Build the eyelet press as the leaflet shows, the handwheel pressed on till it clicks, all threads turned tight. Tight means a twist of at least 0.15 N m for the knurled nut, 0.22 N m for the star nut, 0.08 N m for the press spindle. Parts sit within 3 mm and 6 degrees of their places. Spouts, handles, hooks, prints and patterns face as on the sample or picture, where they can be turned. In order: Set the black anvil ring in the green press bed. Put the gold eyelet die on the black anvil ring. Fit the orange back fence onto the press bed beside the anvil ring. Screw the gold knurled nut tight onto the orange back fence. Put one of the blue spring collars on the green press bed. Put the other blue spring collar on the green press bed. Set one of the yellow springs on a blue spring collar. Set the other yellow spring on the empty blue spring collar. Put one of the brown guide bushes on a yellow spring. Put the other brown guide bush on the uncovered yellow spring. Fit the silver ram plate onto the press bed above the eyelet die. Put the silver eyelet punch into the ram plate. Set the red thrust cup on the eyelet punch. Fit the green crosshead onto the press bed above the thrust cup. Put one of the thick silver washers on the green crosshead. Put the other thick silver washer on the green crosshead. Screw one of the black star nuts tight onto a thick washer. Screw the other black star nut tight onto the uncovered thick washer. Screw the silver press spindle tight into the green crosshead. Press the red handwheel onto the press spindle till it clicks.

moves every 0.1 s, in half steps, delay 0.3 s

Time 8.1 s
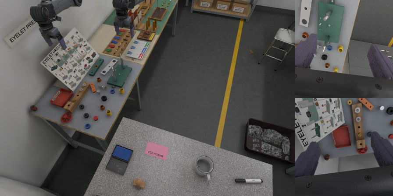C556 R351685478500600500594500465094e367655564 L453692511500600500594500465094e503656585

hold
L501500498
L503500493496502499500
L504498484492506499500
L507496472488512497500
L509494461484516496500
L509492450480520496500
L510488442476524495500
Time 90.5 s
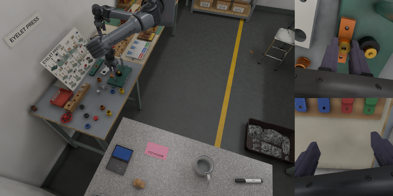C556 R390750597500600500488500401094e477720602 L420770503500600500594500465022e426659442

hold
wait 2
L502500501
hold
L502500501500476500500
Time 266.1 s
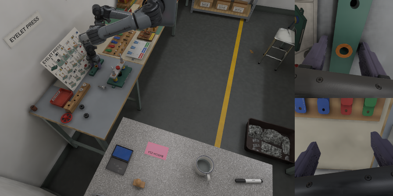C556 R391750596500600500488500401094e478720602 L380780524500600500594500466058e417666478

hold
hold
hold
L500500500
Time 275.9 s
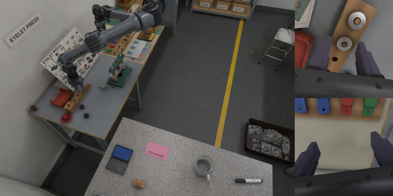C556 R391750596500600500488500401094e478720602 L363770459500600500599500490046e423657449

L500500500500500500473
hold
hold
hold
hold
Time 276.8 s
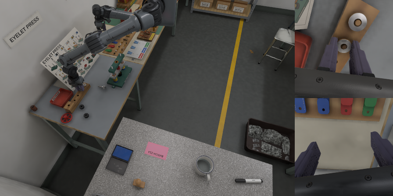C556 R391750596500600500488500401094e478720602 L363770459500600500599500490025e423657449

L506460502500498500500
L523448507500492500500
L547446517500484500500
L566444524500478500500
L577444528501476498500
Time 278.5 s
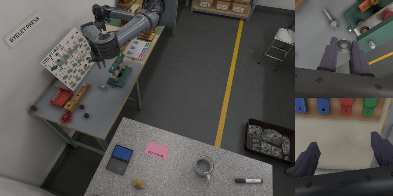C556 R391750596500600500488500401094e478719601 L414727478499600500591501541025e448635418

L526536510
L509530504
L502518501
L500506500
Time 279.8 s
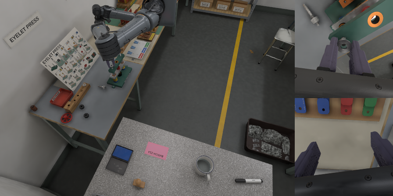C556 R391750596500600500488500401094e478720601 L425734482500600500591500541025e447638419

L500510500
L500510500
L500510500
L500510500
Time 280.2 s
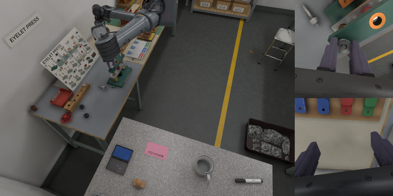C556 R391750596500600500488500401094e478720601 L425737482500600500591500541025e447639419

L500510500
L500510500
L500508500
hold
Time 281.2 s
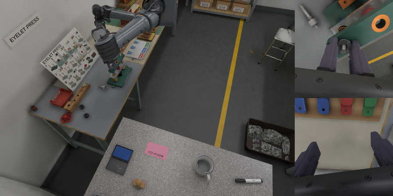C556 R391750596500600500488500401094e478720601 L425740482500600500591500541025e446640419

hold
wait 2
L500482500
L498464499
L484452496500494500500
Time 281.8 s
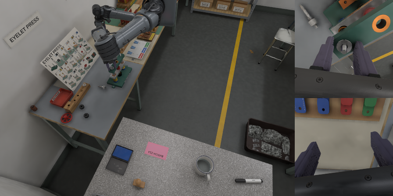C556 R391750596500600500488500401094e478720601 L425740482500600500591500541038e446640419

L470452495500490500500e501470503
L454472491500484500500e496480505
L439500486500478500508
L429530485500476500500
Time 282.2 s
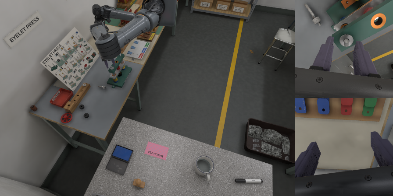C556 R391750596500600500488500401094e478720601 L422731482500600500589500545038e447636419

L419548483500472500500
L417556482500470500500
L417556482499472502500
L416556480499472502500
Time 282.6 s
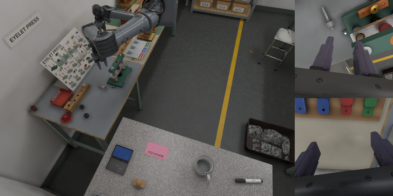C556 R391750596500600500488500401094e478720601 L406736478500600500579500561046e443637422

L415556481500472500500e459522544
L415556481500478500500e454522551
L417554482499484502500
L427550484
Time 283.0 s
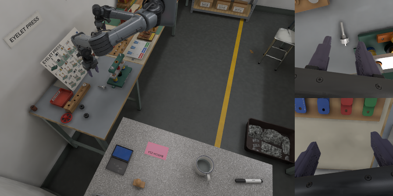C556 R391750596500600500488500401094e478720601 L387748474501600500564499577046e434643431

L439542486499498502500
L455530489
L470520495
L486510497
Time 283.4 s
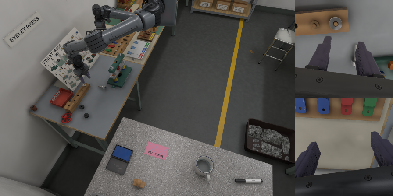C556 R391750596500600500488500401094e478720601 L371759470501600500558500581046e426649442

hold
hold
L498510499
L497520501
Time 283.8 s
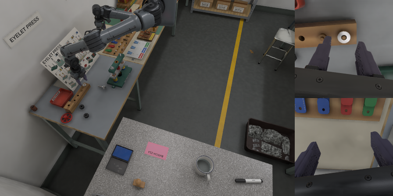C556 R391750596500600500488500401094e478720601 L367762470500600500558500581046e424651445

L499530502
L499534502
L498530499
L500520500
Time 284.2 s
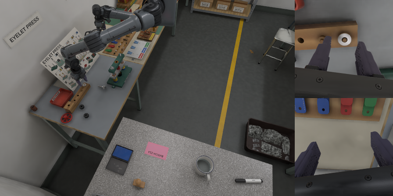C556 R391750596500600500488500401094e478720601 L367766470500600500558500581046e424654447

L500510500
hold
hold
L500500500500500500473
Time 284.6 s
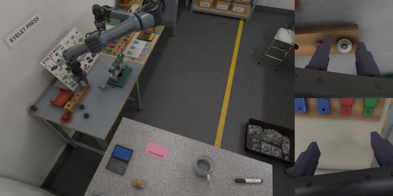C556 R391750596500600500488500401094e478720601 L367770470500600500558500581046e423657449

hold
hold
hold
hold
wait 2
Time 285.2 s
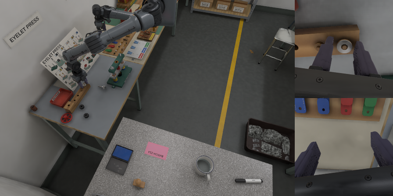C556 R391750596500600500488500401094e478720601 L367770470500600500558500581026e423657449

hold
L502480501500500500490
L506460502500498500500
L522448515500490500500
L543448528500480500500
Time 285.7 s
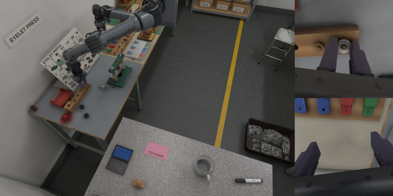C556 R391750596500600500488500401094e478720601 L367769470500600500558500581025e423656448

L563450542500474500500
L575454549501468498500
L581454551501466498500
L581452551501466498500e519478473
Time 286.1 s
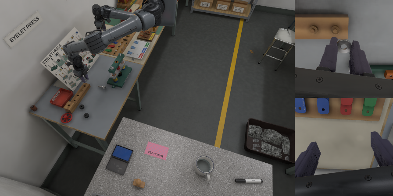C556 R391750596500600500488500401094e478720601 L376757475499600499547501588025e427649440

L579452551500466500500
L579454551501466498500
L580454553501466498500
L580454553501466498500e497482501
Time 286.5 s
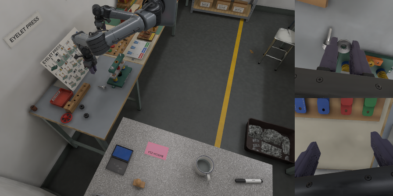C556 R391750596500600500488500401094e478719601 L393747487499600500523501597025e432645433

Re500502500 L580454553501466498500e489466513
L581452551501464498500e484454524
L579452551501464498500e480448533
L579454551499466497500e475444546
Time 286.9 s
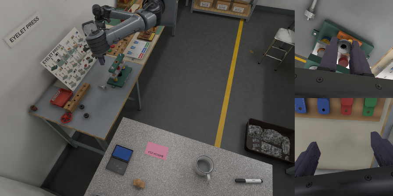C556 R391750596500600500488500401094e478720601 L411736498499600500497500600025e432641433

L572462546499470497500e476454544
L562474540500474500500
L551502533500478500500
L541528527501482498500
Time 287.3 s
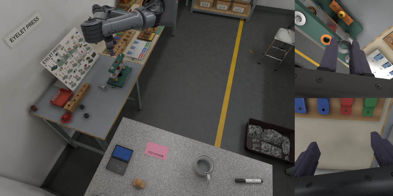C556 R391750596500600500488500401094e478720601 L428726509500600500472500596025e427630442

L523536518501488498500
L508532507
L502518501
hold
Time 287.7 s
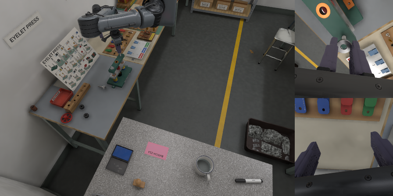C556 R391750596500600500488500401094e478720601 L437730515500600500459500591025e422633449

L500500500
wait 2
L501504498
L501510498
L499512497
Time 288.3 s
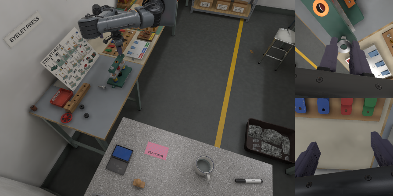C556 R391750596500600500488500401094e478720601 L437732515500600500459500591025e422634450

L498510499
L500510500
L500510500
L500510500
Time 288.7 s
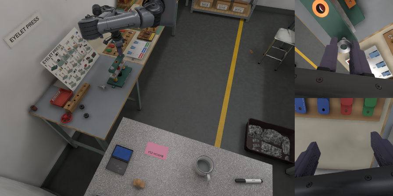C556 R391750596500600500488500401094e478720601 L437735515500600500459500591025e422636450

L500512500
L500512500
L499510502
L500510500
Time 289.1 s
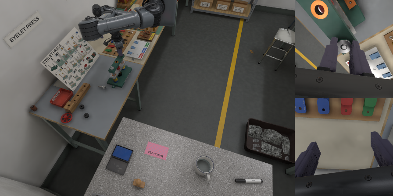C556 R391750596500600500488500401094e478720601 L437737515500600500459500591025e421638450

L500510500
L500510500
hold
hold
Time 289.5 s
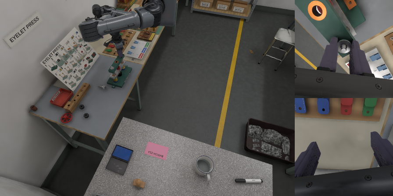C556 R391750596500600500488500401094e478720601 L437739515500600500459500591025e421640451

L500500500
hold
hold
hold
L500500500500500500513
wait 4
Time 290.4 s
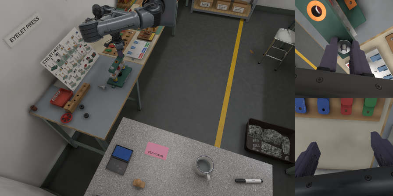C556 R391750596500600500488500401094e478720601 L437740515500600500459500591025e421640451

hold
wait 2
L500482500
L499464497
L493454486500496500500
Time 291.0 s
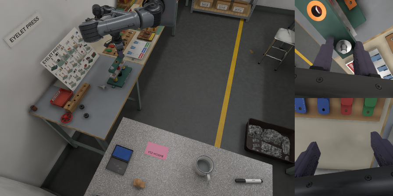C556 R391750596500600500488500401094e478720601 L437740515500600500459500591038e421640451

L484452470500490500500
L474468447500482500500
L462490427500474500513
L456504416500470500500e563502417
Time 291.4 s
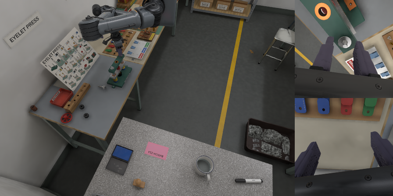C556 R391750596500600500488500401094e478720601 L435731512500600500456500590038e424634445

L454508411500468500500
L450508409500468500500
L451512407498468499500
L454518411497470501500
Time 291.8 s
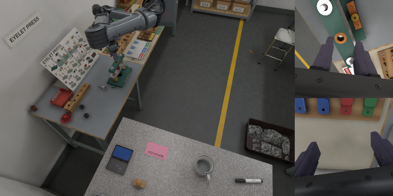C556 R391750596500600500488500401094e478720601 L426730494500600501437500578038e438634427

L455528413499470502500
L457536414500470500500e539512472
L456540416500470500500
L453540419499472502500
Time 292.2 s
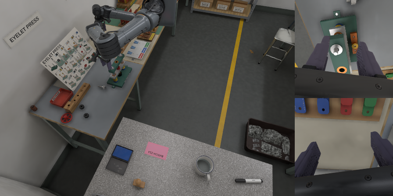C556 R391750596500600500488500401094e478720601 L415734474500600500420500560051e451638416

L456542416499472502500
L456542416500470500500
L456542416500470500500
L455542418499472502500
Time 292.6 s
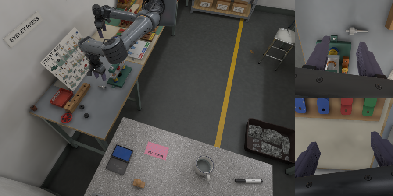C556 R391750596500600500488500401094e478720601 L406743455500600500409500541051e456641413

L455542418499472502500e484510509
L455542418499470502500e475510514
L455540418499470502500
L458540417500472500500
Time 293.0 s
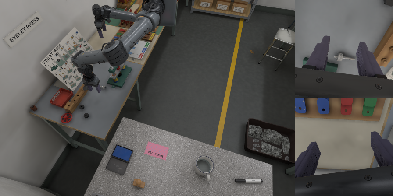C556 R391750596500600500488500401094e478720601 L396753436500600501402500520051e454644414

L457540418500472500500
L460536428497474501500
L466530439497478501500
L476522456499484502500
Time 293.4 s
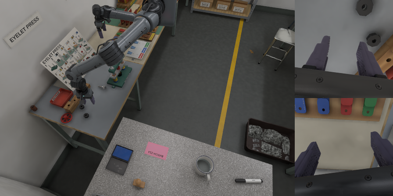C556 R391750596500600500488500401094e478720601 L386762418500600501400500497051e447649419

L486514471500490500500
L493508484
L495502496
hold
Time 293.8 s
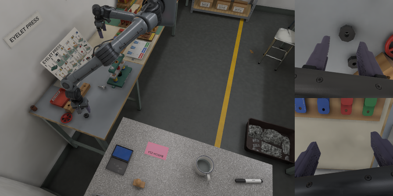C556 R391750596500600500488500401094e478720601 L381767407500600500401500484051e440656425

hold
L500514500
L498528499
L499542502
L499546502
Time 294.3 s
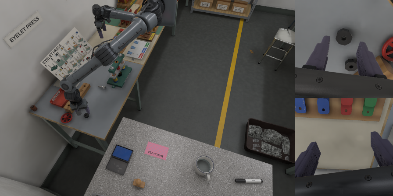C556 R391750596500600500488500401094e478720601 L380768407500600500401500484051e439657427

L500538500
L500526500
hold
L498504499
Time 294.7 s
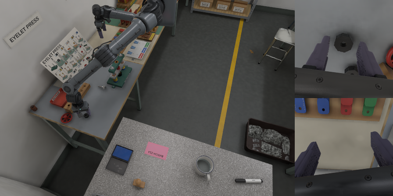C556 R391750596500600500488500401094e478720601 L380777407500600500401500484051e437664432

L498500499
L500500500500500500473
hold
hold
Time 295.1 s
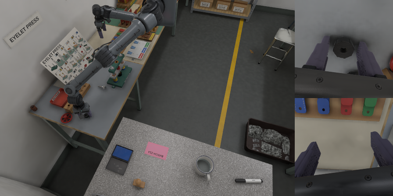C556 R391750596500600500488500401094e478720601 L380779407500600500401500484051e437666433

hold
hold
hold
hold
hold
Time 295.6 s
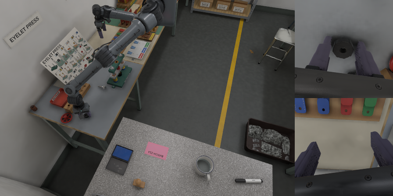C556 R391750596500600500488500401094e478720601 L380779407500600500401500484032e437666433

hold
L500500500500500500490
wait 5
L502480501
L502462505500498500500
L510450517500490500500
L523444539500484500500
L537444560500478500500
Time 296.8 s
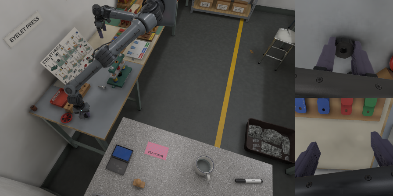C556 R391750596500600500488500401094e478720601 L380776407500600500401500484031e438662429

L544446573500472500500
L546446579501468498500
L546446579503468499500
L544446578503470499500
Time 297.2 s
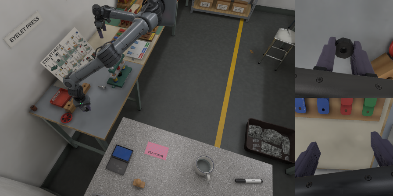C556 R391750596500600500488500401094e478720601 L386764417499600499405499470031e449652418

L547448577501470498500
L546448579501468498500
L546448579501468498500
L546448579501470498500
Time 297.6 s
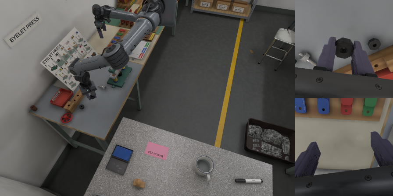C556 R391750596500600500488500401094e478720601 L396752434499600500414499448031e458648412

L546448579501470498500e503486497
L546448579501470498500e495486502
L546446579501470498500e487488506
L544446578501470498500e481484510
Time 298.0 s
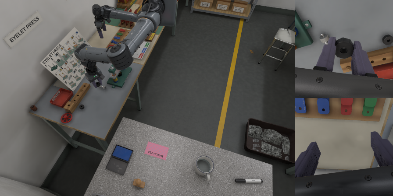C556 R391750596500600500488500401094e478720601 L406740451499600500429499430031e461645410

L543450575501470498500e473472515
L540460567501472498500e469468518
Re500500500 L535474559501476498500e468464522
L530502549501482498500e464472525
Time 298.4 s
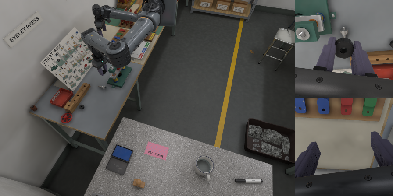C556 R391750596500600500488500401094e478720601 L416728468499600500447499415031e457641412

L521528540501486498500
L514538525501490498500
L507532509
L502518501
